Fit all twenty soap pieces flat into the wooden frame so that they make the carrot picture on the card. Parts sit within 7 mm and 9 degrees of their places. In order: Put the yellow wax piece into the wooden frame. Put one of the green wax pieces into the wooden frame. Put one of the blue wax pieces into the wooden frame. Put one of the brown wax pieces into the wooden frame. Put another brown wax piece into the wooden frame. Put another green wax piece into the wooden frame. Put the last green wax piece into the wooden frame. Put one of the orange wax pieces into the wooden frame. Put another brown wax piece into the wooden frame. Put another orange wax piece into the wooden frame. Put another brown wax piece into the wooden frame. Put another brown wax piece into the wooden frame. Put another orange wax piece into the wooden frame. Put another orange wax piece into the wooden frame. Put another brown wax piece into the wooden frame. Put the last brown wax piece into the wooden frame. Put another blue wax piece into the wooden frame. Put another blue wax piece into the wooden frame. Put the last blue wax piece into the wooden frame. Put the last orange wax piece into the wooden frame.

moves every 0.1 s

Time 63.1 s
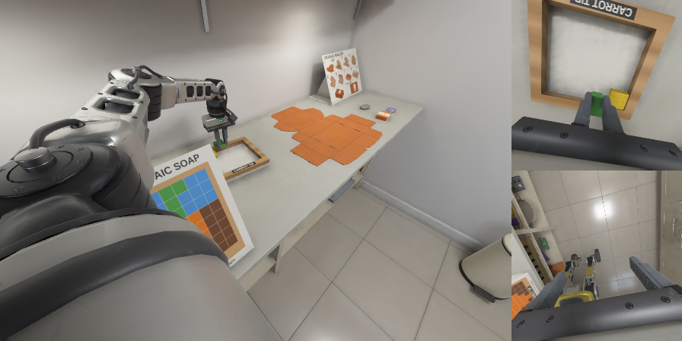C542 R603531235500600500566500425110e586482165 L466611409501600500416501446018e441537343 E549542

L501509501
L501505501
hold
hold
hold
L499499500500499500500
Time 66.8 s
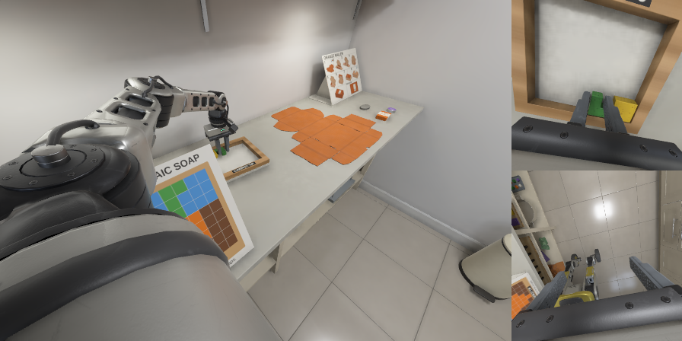C542 R603531235500600500566500425110e586482165 L466620409501600501416501446025e444541344 E549542

L499477490500489500500
L497478479500477500500
L496486468500467500500
L496493465499462499500
L497496465499460499500
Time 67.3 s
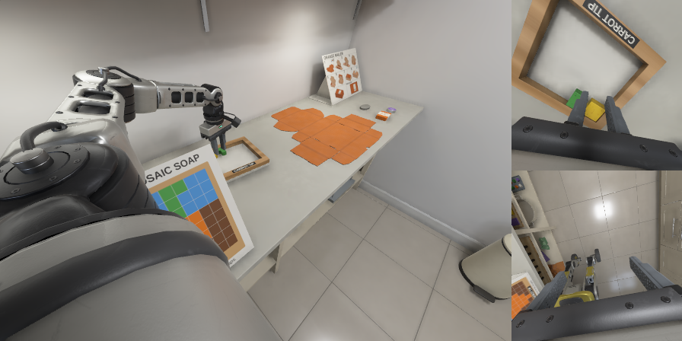C542 R603531235500600500566500425110e586482165 L464611397501600501449501414030e428536337 E549542

L497499465499460500500
L497500465499462500500
L497500467499469499500
L498500472500477499500
L499500483500488500500
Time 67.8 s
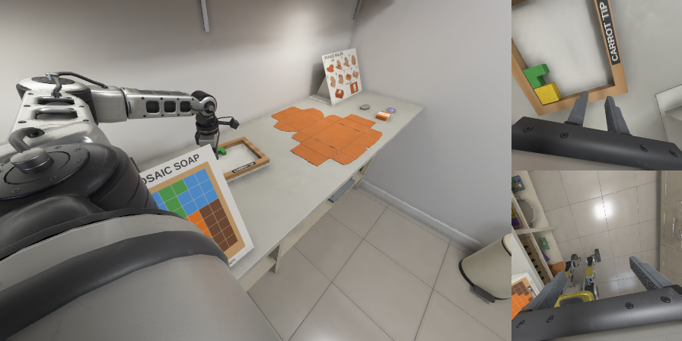C542 R603531235500600500566500425110e586482165 L463610379501600501508501400030e415536328 E549542

L499500494499496500500
L500501500
hold
B499500501
B495500507
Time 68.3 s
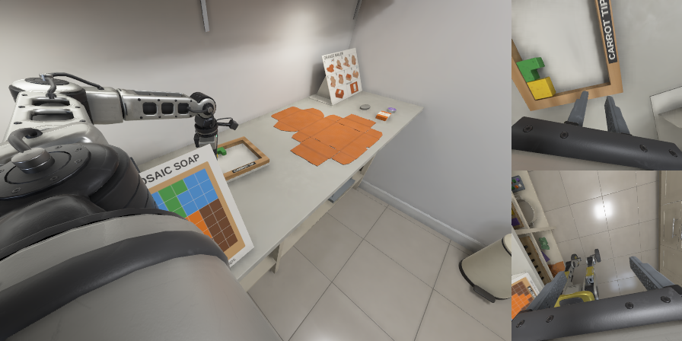C542 R603531235500600500566500425110e586482165 L463611378501600500512500401030e414536327 E549542

B488500518
B479499532
R498499500 L498499499 B471499544
L498499499 B464498555
B458498563
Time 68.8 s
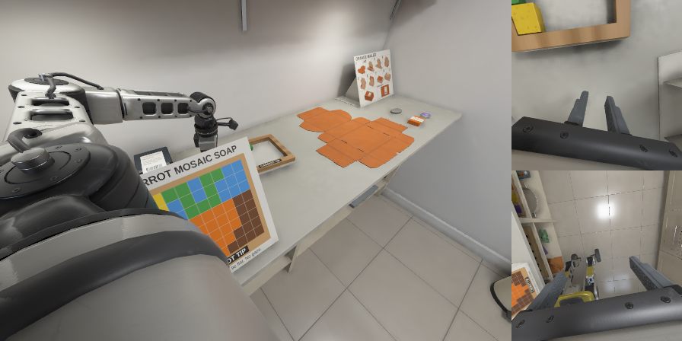C542 R603531235500600500566500425110e586482165 L462611377501600500512500401030e414536327 E549542

R499500500 L498500499 B454497569
B452497573
B451496575
B451497575
B453497571
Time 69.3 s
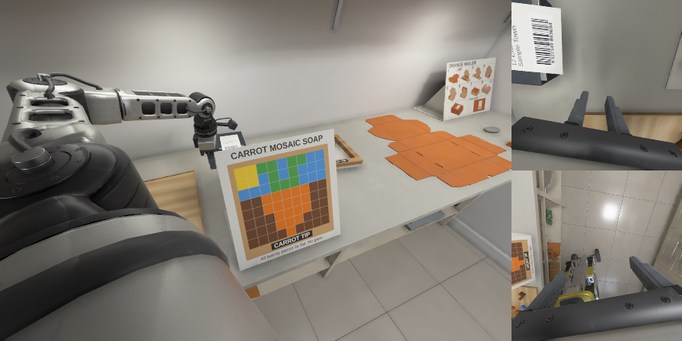C542 R603531236500600500566500425110e586482166 L462611377501600500512500401030e414536327 E549542

B458497565
B463497557
B469498547
L502500501 B477500536
R501500500 B485500523
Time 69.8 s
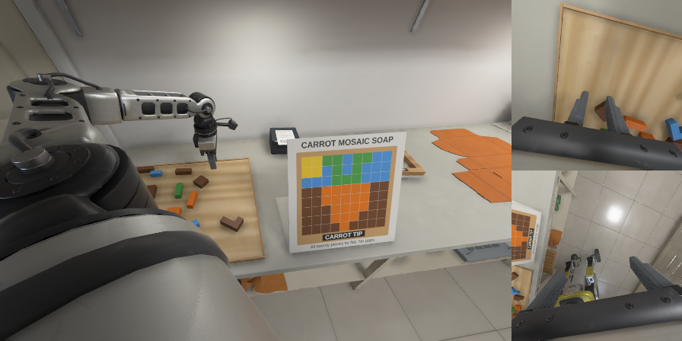C542 R603531236500600500566500425110e586482166 L462610378501600501512500401030e414536327 E549542

B494500510
R502501499 L503500500
hold
hold
hold
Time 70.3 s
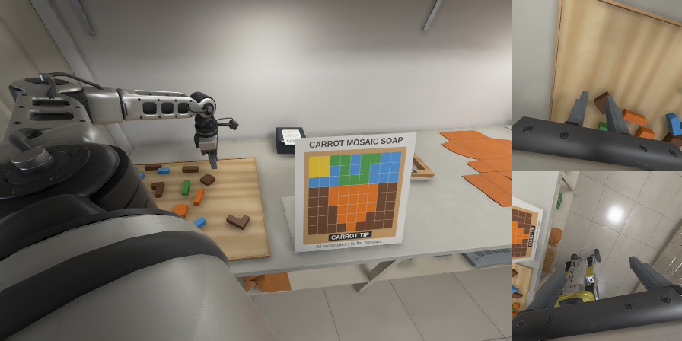C542 R603532235500600500566500425110e586482165 L463611378501600500512500401030e414536327 E549542

hold
hold
L486500501
L470500503
L455499504
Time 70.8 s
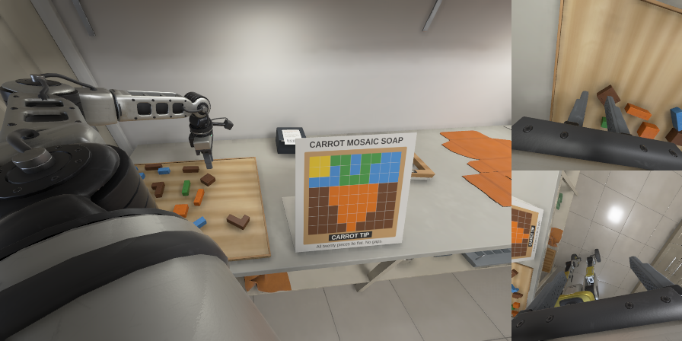C542 R603531235500600500566500425110e586482165 L456611378501600500512500401030e411536325 E549542

L446499505
L441499506
L440500506500501500500
L440502506e491503485
L443504505e493504490
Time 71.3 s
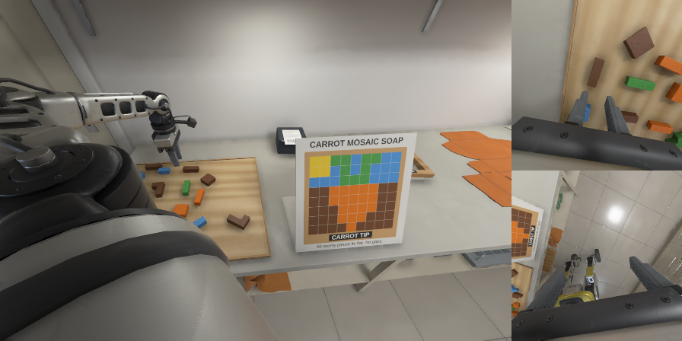C542 R603531235500600500566500425110e586482165 L425611381501600500511500401030e404535315 E549542

L456509504e497502495
L471512503e501502501
L486509502
L496503501
hold
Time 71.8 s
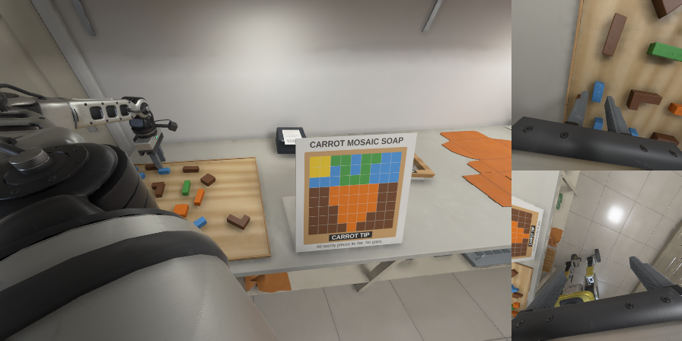C542 R603531235500600500566500425110e586482165 L411615383502600500511500401030e403536314 E549542

hold
hold
hold
L501500500
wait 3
L500508500500499500500
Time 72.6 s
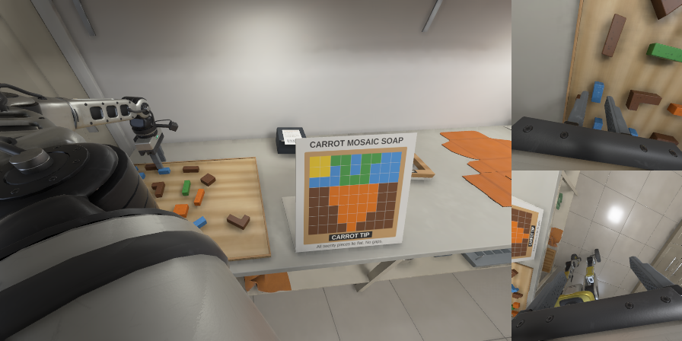C542 R603531235500600500566500425110e586482165 L412615383501600501511500401030e403536314 E549542

L500515499500497500500
L500517499
L500514499
L500508499
hold
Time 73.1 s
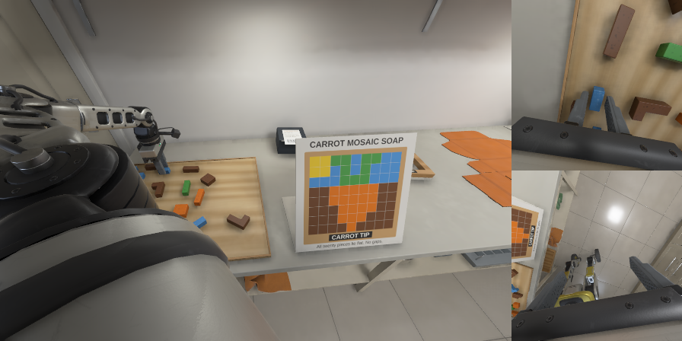C542 R603531235500600500566500425110e586482165 L412622382501600500514500401030e405537316 E549542

hold
hold
L500500500500500500470
hold
hold
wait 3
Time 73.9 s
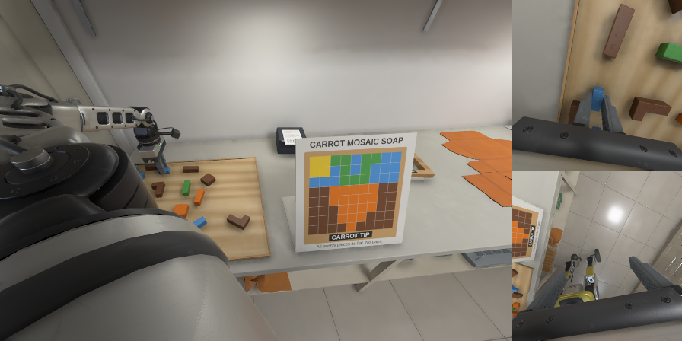C542 R603531235500600500566500425110e586482165 L412622382501600500513500401018e405537316 E549542

L500485501500501500500
L503469502500504500500
L515460507500514500500
L530460514500524500500e505499506
L540467519500531501500e512501517
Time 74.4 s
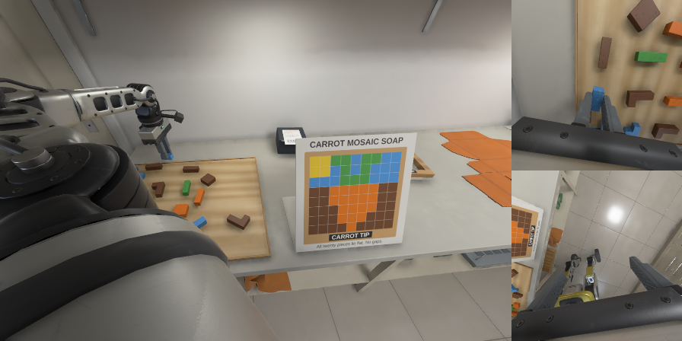C542 R603531235500600500566500425110e586482165 L420604386502600501488501401018e404535316 E549542

L543474521500535501500e518500523
L545479522500536500500
L545481522500536500500
L547482522501535500500
L547482522501532500500
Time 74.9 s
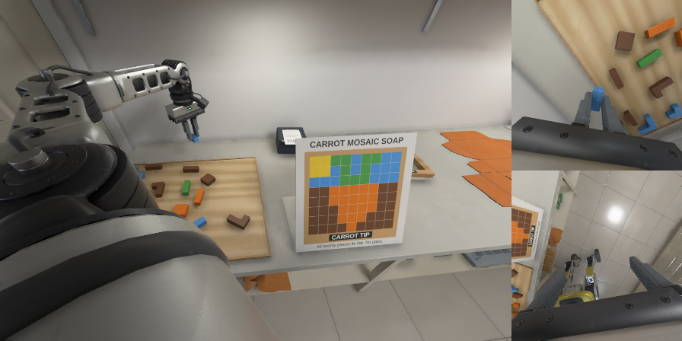C542 R603531235500600500566500425110e586482165 L445593398501600500429501430018e416535329 E549542

L541484520500525500500
L532488515500517500500
L518493508501508500500
L506497503501502500500
L500500500
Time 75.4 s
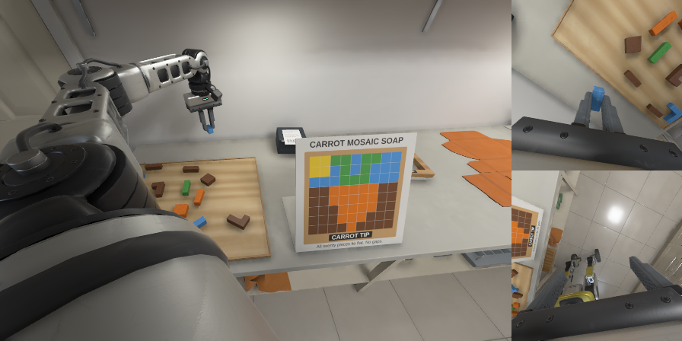C542 R603531235500600500566500425110e586482165 L456589404501600501416501446018e427534337 E549542

hold
hold
hold
B502500497
B508500488
B515500475
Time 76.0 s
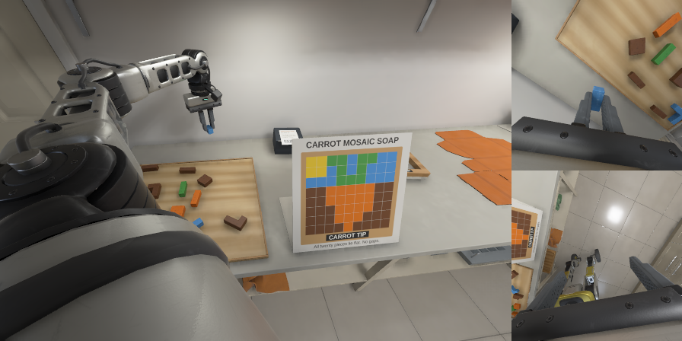C542 R603531235500600500566500425110e587482166 L457589403502600501416502446018e426534336 E549542

R502501500 L503500501 B523499462
L503500501 B530498450
B536498441
L502500501500501501500 B541498433
B544497428
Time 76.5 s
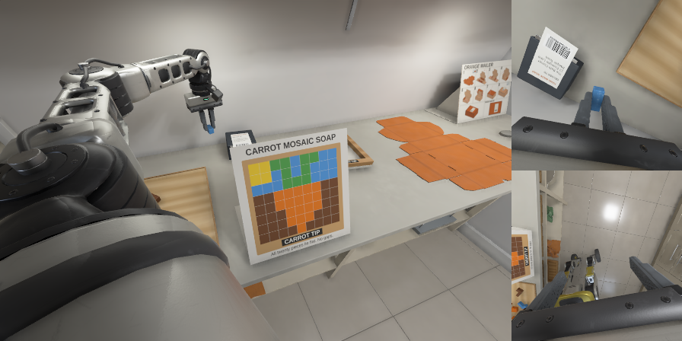C542 R603531235500600500566500425110e586482165 L457589404501600501415501447018e428534337 E549542

B545497425
B545497425
R500500498 B544497426
R500500499 B542497431
B538498438
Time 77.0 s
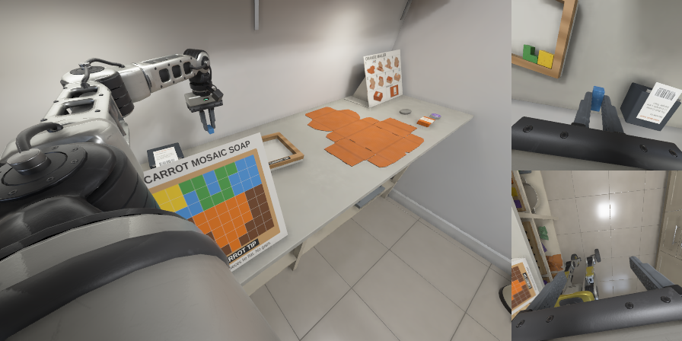C542 R603532235500600500566500425110e586483165 L457589404500600500415500447018e423534334 E549542

L500499499500500499500 B532498447
L499500499 B525499457
R498499500 L498499499 B518499469
L497500499 B510500482
B506500494
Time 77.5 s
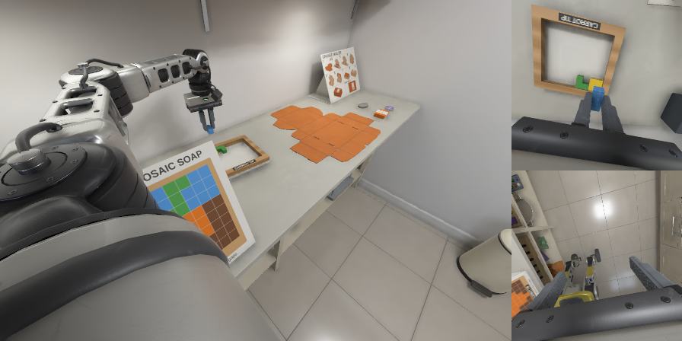C542 R603532235500600500566500425110e586482165 L456589403501600500415501447018e427534337 E549542

R499499500 L497500499 B514500500
L499500500 B529500502
B540500501
B542500501
B533500501
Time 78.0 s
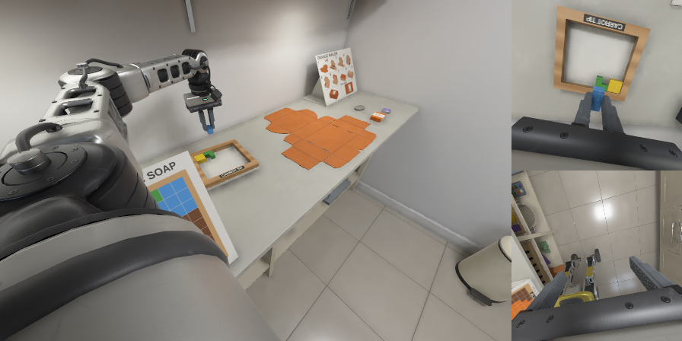C542 R603532235500600500566500425110e584482163 L456589403501600500415501447018e425534335 E549542

B517500500
hold
hold
hold
hold
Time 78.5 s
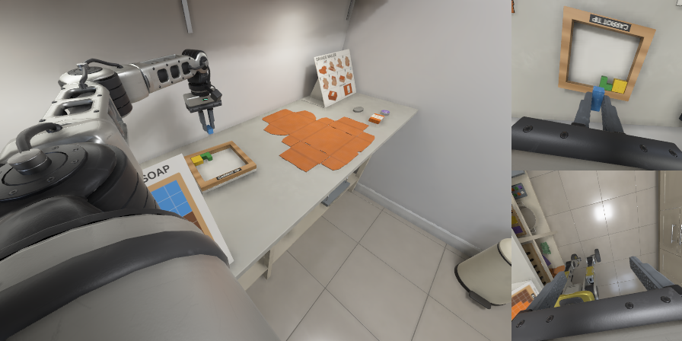C542 R603531235500600500566500425110e586482165 L456589403501600500415501447018e427534337 E549542

hold
hold
hold
hold
L500513501
L499526501
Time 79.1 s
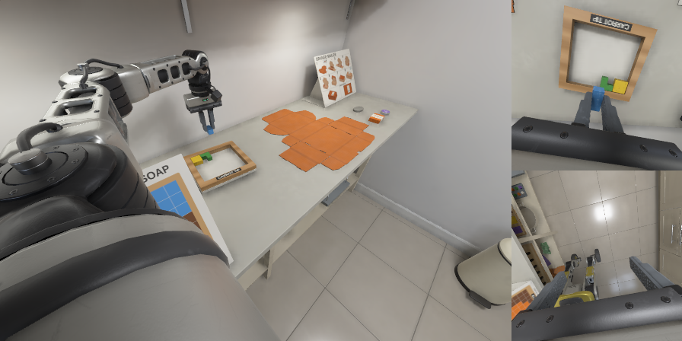C542 R603531235500600500566500425110e586482165 L456591404501600500415501447018e427534337 E549542

L499532502
L499532502
L499529502500499500500
L499524502
L500520501
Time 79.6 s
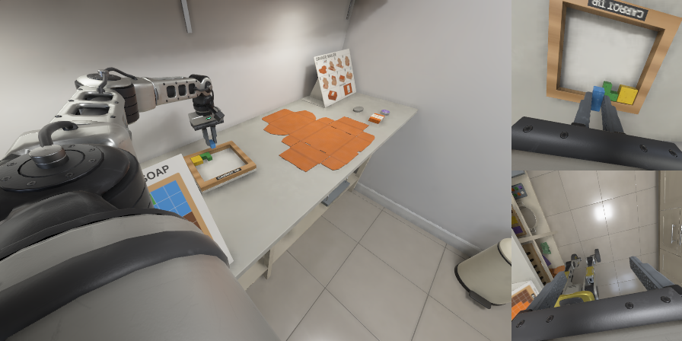C542 R603531235500600500566500425110e586482165 L456607405501600500416501446018e430537338 E549542

L499516501
L500512501
L500509500
L500505500
hold
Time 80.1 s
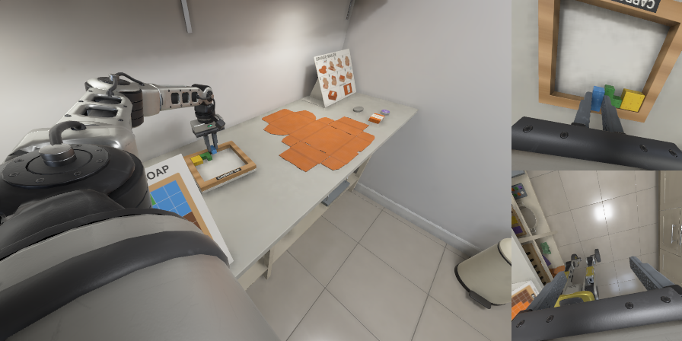C542 R603531235500600500566500425110e586482165 L456613405501600500416501446018e432539339 E549542

hold
hold
hold
L499499500
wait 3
L500501499
L500502499
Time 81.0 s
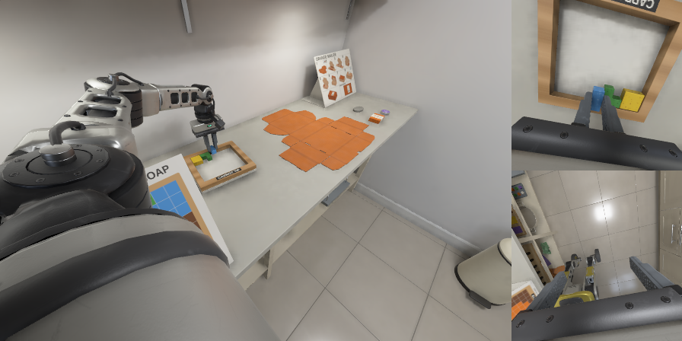C542 R603531235500600500566500425110e586482165 L455613405501600500416501446018e431539339 E549542

L500504499
L500505500
L500505500
L500505500
L500505500
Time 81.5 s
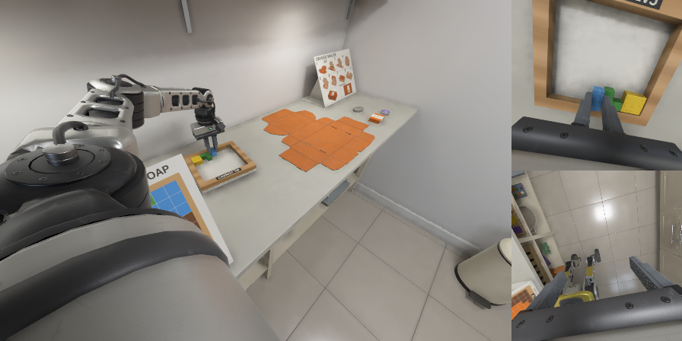C542 R603531235500600500566500425110e586482165 L455616404501600500416501446018e432539339 E549542

L499505500
L498506501
L499505501
L500502500
hold
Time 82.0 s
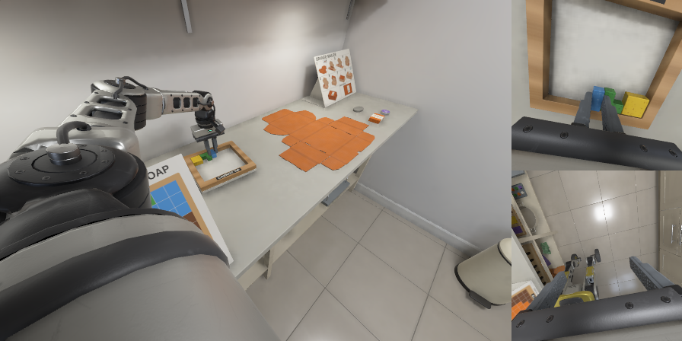C542 R603531235500600500566500425110e586482165 L455618405501600500416501446018e433540340 E549542

hold
hold
L500500500500500500510
L500500500500500500507
hold
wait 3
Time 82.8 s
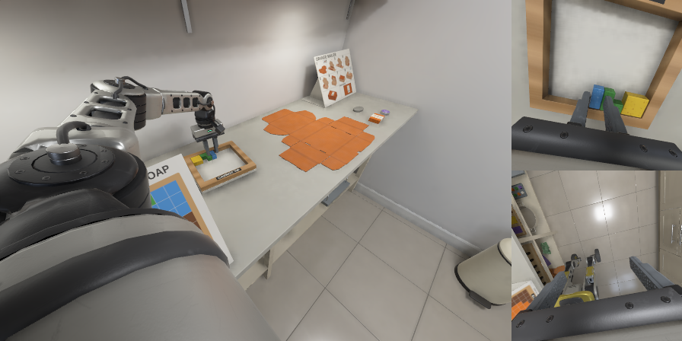C542 R603531235500600500566500425110e586482165 L455618405501600500416501446025e433540340 E549542

L499483499500496500505
L497466497500492500500
L490453491500483500500
L482450482500475500500
L473458473499469500500
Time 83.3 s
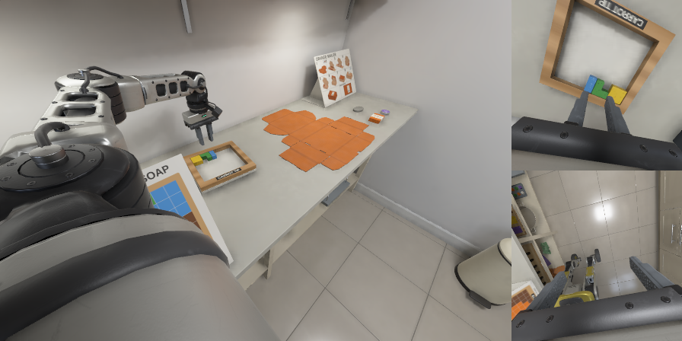C542 R603531235500600500566500425110e586482165 L451600401501600501431501428030e423535334 E549542

L466470465499466500500
L462482460499465500500e459498461
L459491458499465499500e462501457
L458500456499467499500e465501454
L458504456499470500500e470499452
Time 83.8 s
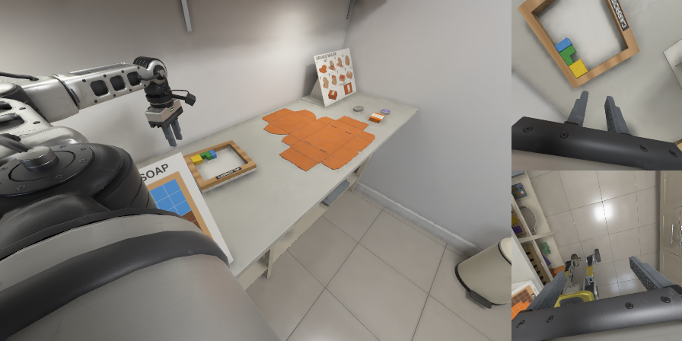C542 R603531235500600500566500425110e586482165 L430590379501600501488501401030e402534312 E549542

L464506462499477500500e477500458
L472506470499484500500
L485504484499492500500
L495502495
hold
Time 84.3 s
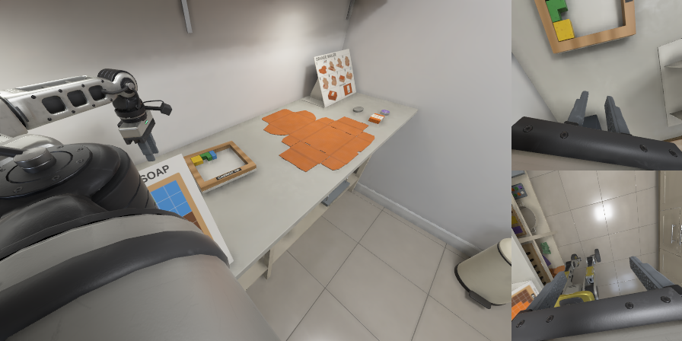C542 R603531235500600500566500425110e586482165 L418593367501600501513501401030e395534298 E549542

L500500500
B499500500
B490500500
B475500500
B463500500
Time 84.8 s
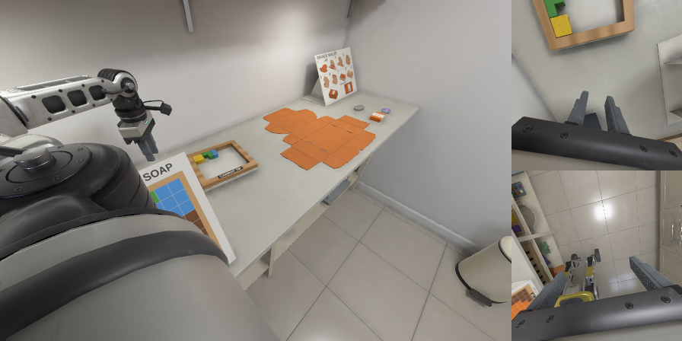C542 R603532235500600500566500425110e585482165 L418593366501600500513500401030e394534297 E549542

B460500501
B467500501
B483500500
B493500505
B491500518
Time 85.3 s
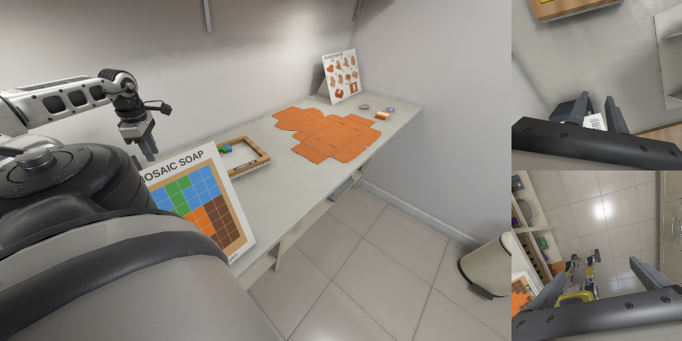C542 R603531235500600500566500425110e586482165 L418593367501600500513500401030e395534298 E549542

B480499533
R496498499 L496500498 B470499547
L496500497 B462498557
B457498565
B453497570
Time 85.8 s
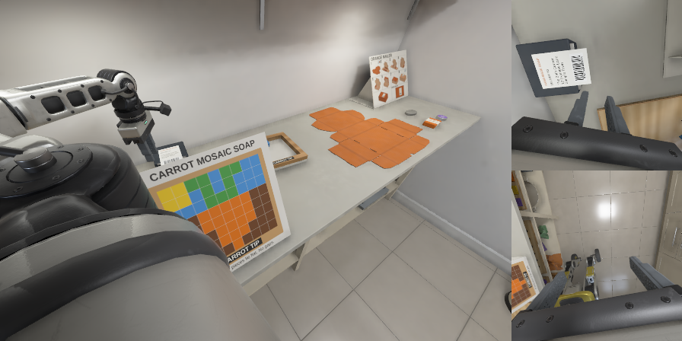C542 R603531235500600500566500425110e586482165 L418593366501600500513500401030e395534297 E549542

B452497573
B454497571
L500499500500499500500 B458497565
B463498557
L501500500500500500500 B470498546
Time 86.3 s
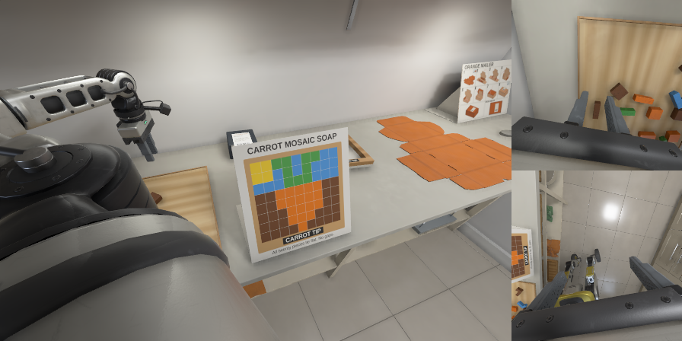C542 R603531235500600500566500425110e586482166 L418593366501600500514500401030e395534298 E549542

L501500501 B479499533
L502500501 B489500519
L503500501
R502501500 L503501502
L501500501
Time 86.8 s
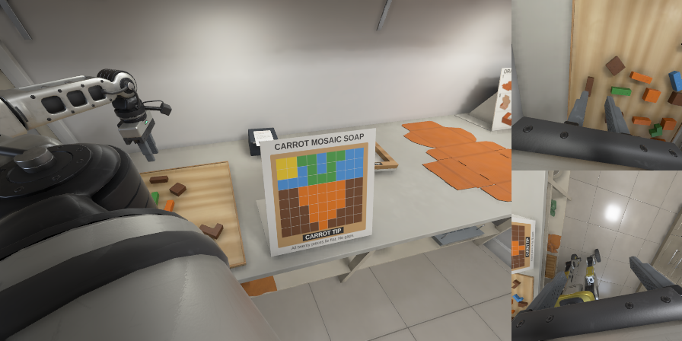C542 R603531235500600500566500425110e586482165 L418593367502600500514500401030e395534298 E549542

hold
hold
hold
hold
hold
L496510502
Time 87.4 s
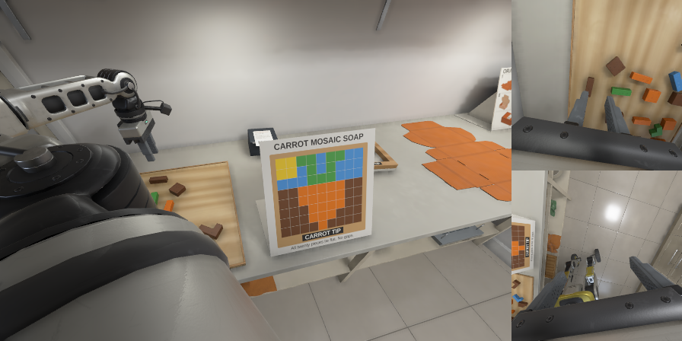C542 R603531235500600500566500425110e586482165 L418593367501600500514500401030e395534298 E549542

L491522504
L487534506
Re500500500 L485540507500499500500e503507508
L487537506e504508509
L491527505e503506506
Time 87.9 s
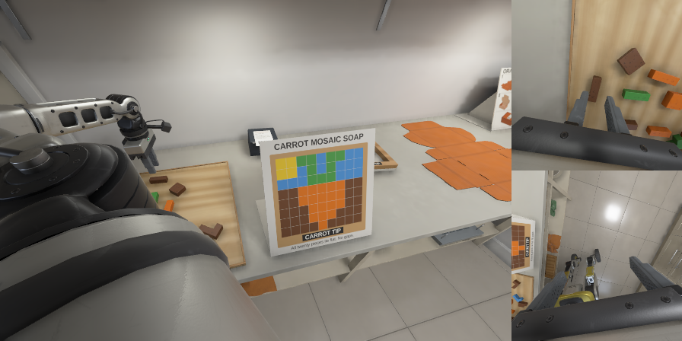C542 R603531235500600500566500425110e586482165 L412610370501600500514500401030e396536302 E549542

L496514502
L499504500
hold
hold
L500509499
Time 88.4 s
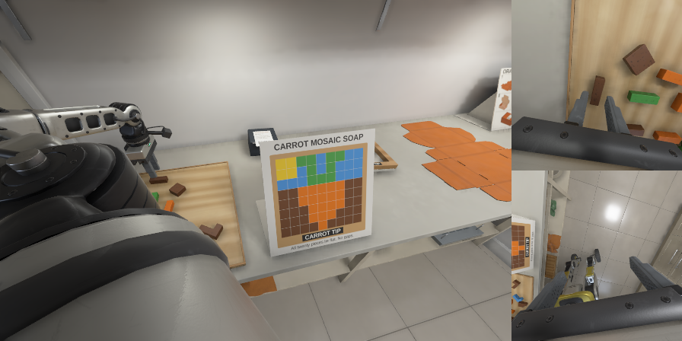C542 R603532235500600500566500425110e586482165 L411614370501600500514500401030e397537302 E549542

L500518499
L501519500
L500515500
L500508500
hold
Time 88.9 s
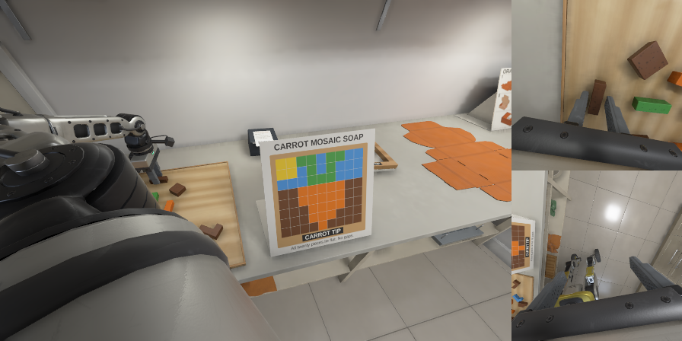C542 R603532235500600500566500425110e586482165 L411622370501600500515500401030e398538305 E549542

hold
hold
hold
L500500500500499500470
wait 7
L501500500
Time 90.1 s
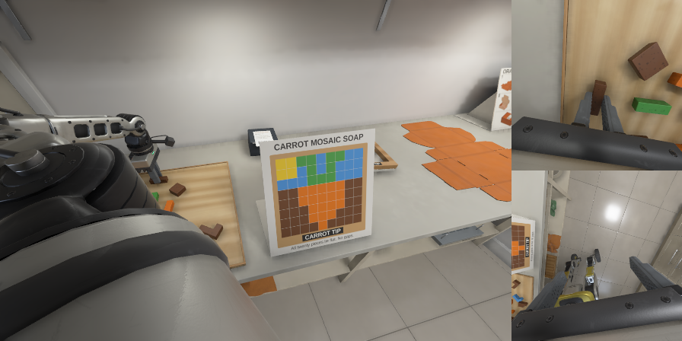C542 R603532235500600500566500425110e586482165 L411622370501600500515500401018e398538305 E549542

hold
hold
hold
L500485500500502500500
L504469501500505500500e496497492
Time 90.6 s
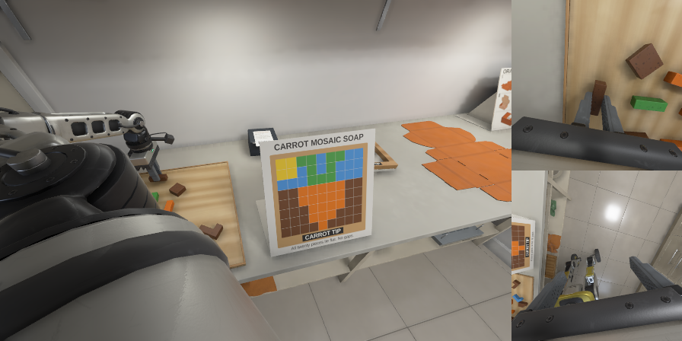C542 R603532235500600500566500425110e586482165 L411617370501600500513500401018e397537304 E549542

L519463502500514500500e498498496
L536465505500525500500
L546474508500532500500
L550483508500535500500
L551488508500537500500
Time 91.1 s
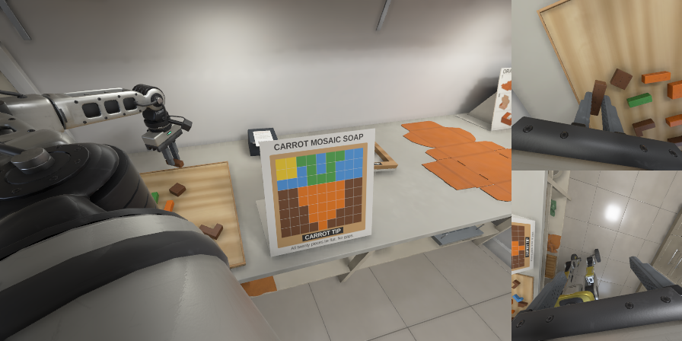C542 R603532235500600500566500425110e586482165 L433603373501600500462501408018e399535308 E549542

L551490507501537500500e515502524
L552491508501535500500
L552491508500533500500
L546493507500526500500
L537494506500517500500
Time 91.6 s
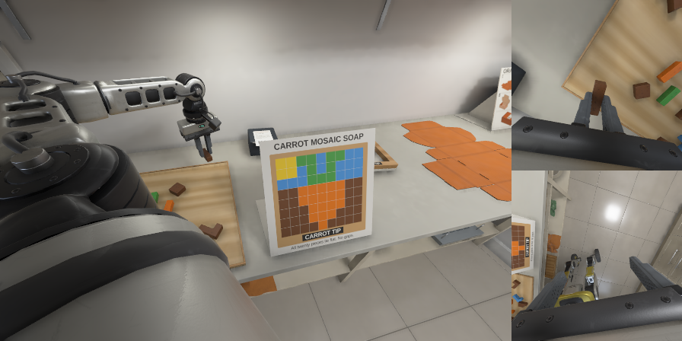C542 R603531235500600500566500425110e586482165 L459598377501600500417501444018e409535322 E549542

L520497503500508500500
L507499501
hold
hold
B501500499
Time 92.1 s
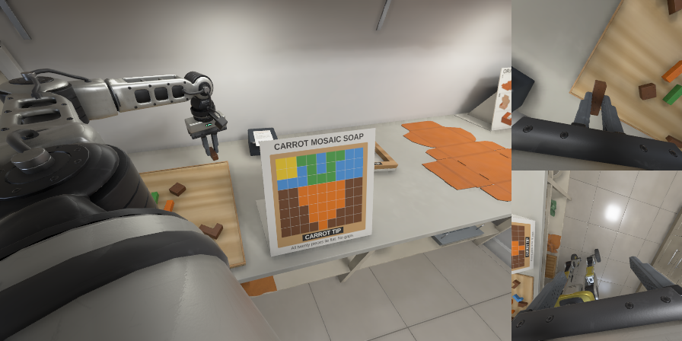C542 R603531235500600500566500425110e586482165 L463598378501600500415501448018e412535326 E549542

B506500492
B514500479
B525499464
R502501500 L503500501 B534498450
B541498440
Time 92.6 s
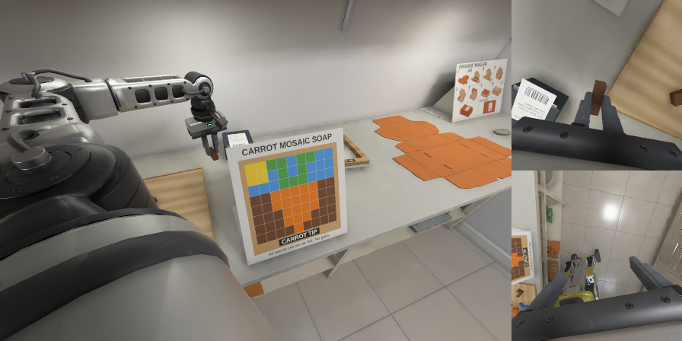C542 R603531235500600500566500425110e586482166 L463598378501600500415501448018e409535322 E549542

B546498433
L501500500 B548497429
R501500500 B548496429
B546497432
B542498439
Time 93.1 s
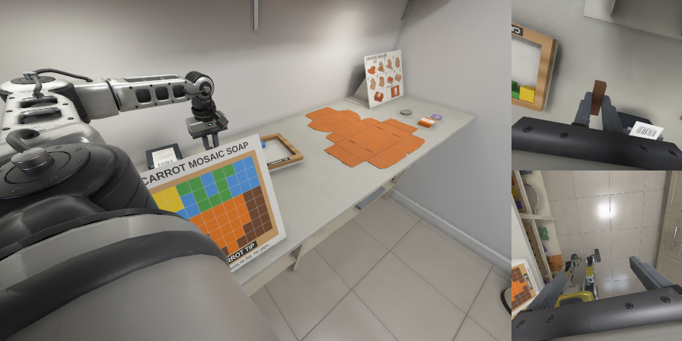C542 R603531235500600500566500425110e585482165 L463597378501600500415501448018e408535322 E549542

B535498448
L498500500 B526499461
R499500499 L498499499 B516499475
B506500490
R498499500 L497499499
